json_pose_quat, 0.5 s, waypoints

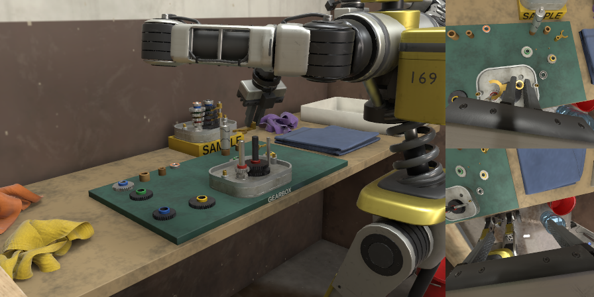R 280 -270 1139, 0 0 -100, 0 -100 0, 110. L 378 41 980, 48 -16 -86, -33 -94 -1, 16. Base. Camera -356 856 1228, 69 -66 -28, -70 -72 -3
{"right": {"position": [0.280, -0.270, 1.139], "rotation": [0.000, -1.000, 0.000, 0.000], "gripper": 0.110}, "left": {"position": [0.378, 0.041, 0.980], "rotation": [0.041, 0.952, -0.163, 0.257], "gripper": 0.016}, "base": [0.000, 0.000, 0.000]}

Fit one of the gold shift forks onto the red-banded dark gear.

{"left": {"position": [0.351, 0.009, 0.975], "rotation": [0.052, 0.947, -0.187, 0.255], "gripper": 0.000}, "base": [-0.001, 0.000, 0.000]}
